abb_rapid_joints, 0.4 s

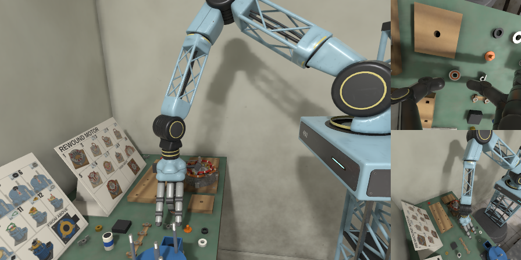R joints 36 53 34 120 -63 27 -46, 600 -50 803, 0 5 -100, -6 100 5, 44, tips 0 -35 158, 30 125 157, 0 32 160, -30 124 157. Torso joints 563. Base. Camera 438 639 1292, 10 -95 -30, -99 -10 -4
MoveAbsJ [35.5,53.3,34.4,119.7,-63.2,27.5,-46.2], vmax, fine, tool0;
g_MoveTo 43.9;
Set_thumb [0.0,-34.9,157.9];
Set_index [30.3,124.9,156.6];
Set_middle [0.0,32.3,160.0];
Set_ring [-30.3,124.5,157.3];
Set_torso [563.0];
Set_base [0.0,0.0,0.0];

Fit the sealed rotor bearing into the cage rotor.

MoveAbsJ [34.6,55.6,32.8,118.6,-64.7,25.9,-46.0], vmax, fine, tool0;
g_MoveTo 44.1;
Set_thumb [0.0,-34.8,157.9];
Set_index [30.3,125.2,156.8];
Set_middle [0.0,32.9,159.9];
Set_ring [-30.3,124.8,157.1];
Set_base [-0.2,0.0,0.0];
